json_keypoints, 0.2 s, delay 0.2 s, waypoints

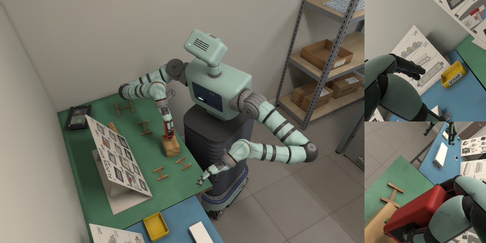R 352 -61 178, 0 0 -100, 50 87 0, 38, tips 14 12 105, 18 63 105, 4 63 105. L 463 267 148, 43 -13 -89, -86 23 -45, 81, tips 13 10 103, 18 -89 104, 3 -89 105. Base. Camera 985 637 1165, -51 -48 -71, -66 75 -4
{"right": {"points": [352.0, -61.0, 298.4, 337.5, -86.5, 178.5, 366.3, -36.3, 178.3], "thumb": [13.9, 12.4, 104.7], "index": [18.1, 62.6, 105.3], "middle": [3.8, 63.0, 104.8]}, "left": {"points": [411.5, 282.1, 255.6, 420.0, 278.6, 125.8, 506.8, 255.6, 171.1], "thumb": [12.8, 10.3, 103.3], "index": [17.8, -89.0, 104.3], "middle": [3.4, -89.5, 105.3]}, "base": [0.0, 0.0, 0.000]}

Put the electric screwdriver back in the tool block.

{"right": {"points": [352.5, -60.8, 299.2, 334.2, -93.0, 179.4, 370.5, -29.5, 179.1], "thumb": [13.1, 3.7, 103.7], "index": [18.1, 72.0, 105.4], "middle": [3.8, 72.6, 104.9]}, "left": {"points": [412.3, 281.8, 255.6, 420.3, 278.2, 125.8, 507.3, 255.2, 170.8], "thumb": [12.7, 10.2, 103.3]}}
